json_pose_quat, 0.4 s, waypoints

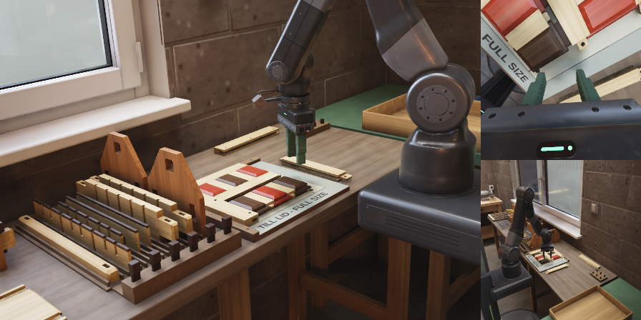R 394 45 885, 0 0 -100, 89 -47 0, 47. Base. Camera -434 1043 1359, 67 -66 -35, -71 -70 -6
{"arm": {"position": [0.394, 0.045, 0.885], "rotation": [0.001, -0.856, -0.517, -0.002], "gripper": 0.047}, "base": [0.000, 0.000, 0.000]}

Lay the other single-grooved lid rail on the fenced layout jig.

{"arm": {"position": [0.410, -0.005, 0.895], "rotation": [0.002, -0.961, -0.275, -0.001]}}
